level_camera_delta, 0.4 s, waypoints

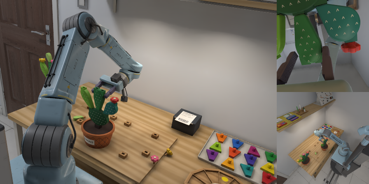R -88 431 874, -50 35 -79, 85 1 -53, 57. Camera 1439, 4 42 91, 99 -10 0

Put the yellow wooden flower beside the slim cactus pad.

R529494523500500500500
